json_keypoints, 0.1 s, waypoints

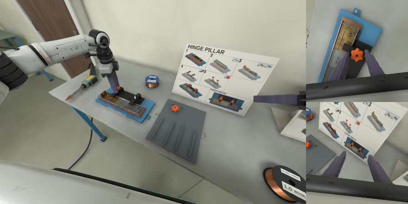R 486 -346 1064, 69 17 -71, 25 -97 1, 68. L 564 323 936, 0 0 -100, 96 28 0, 47. Base. Head 12 48. Camera 147 16 1333, 66 13 -74, 20 -98 0
{"right": {"points": [403.2, -367.2, 1148.9, 474.5, -303.9, 1063.9, 496.5, -388.7, 1064.4]}, "left": {"points": [563.5, 323.3, 1056.2, 596.0, 332.7, 936.3, 531.9, 313.9, 936.0]}, "base": [0.0, 0.0, 0.000], "head": [0.201, 0.838]}

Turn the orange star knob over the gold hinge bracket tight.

{"right": {"points": [403.8, -368.5, 1148.6, 474.0, -304.1, 1063.4, 497.0, -388.7, 1063.6]}, "left": {"points": [563.5, 323.7, 1056.0, 576.7, 327.8, 936.0, 551.1, 319.7, 935.9]}, "base": [0.0, 0.0, -0.001], "head": [0.199, 0.838]}
